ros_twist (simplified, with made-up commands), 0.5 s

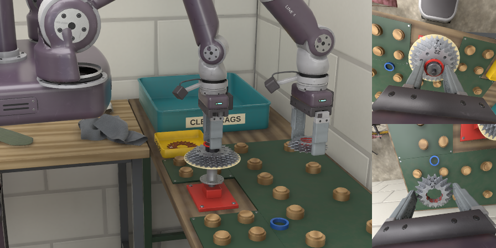R 559 -196 204, 0 0 -100, -1 100 0, 84. L 408 4 151, 0 0 -100, 4 100 0, 45. Base. Camera -35 -1293 670, 26 91 -33, 96 -28 0

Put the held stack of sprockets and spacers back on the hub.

right_twist: {linear: {x: 0.000, y: 0.000, z: 0.000}, angular: {x: 0.00, y: 0.00, z: 0.00}}
right_gripper: {position: 0.072}
left_twist: {linear: {x: 0.001, y: 0.001, z: -0.016}, angular: {x: 0.00, y: 0.00, z: 0.00}}
left_gripper: {position: 0.038}
cmd_vel: {linear: {x: 0.000, y: 0.000}, angular: {z: 0.000}}
